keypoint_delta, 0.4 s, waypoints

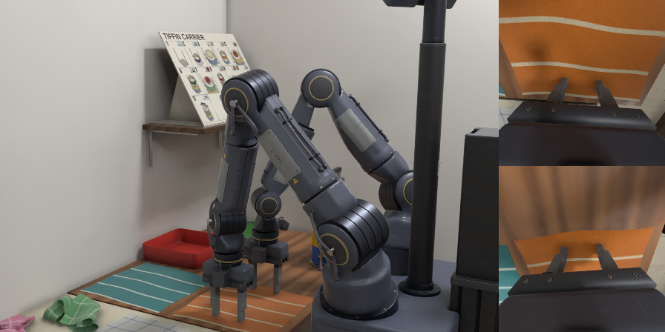R 43 607 1561, 0 100 0, 88 0 -48, 56. L -45 607 1394, 0 100 0, 88 0 -48, 56. Base. Camera 625, 0 18 98, 100 -1 0

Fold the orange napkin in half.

R500506500 L500504499 B500500500
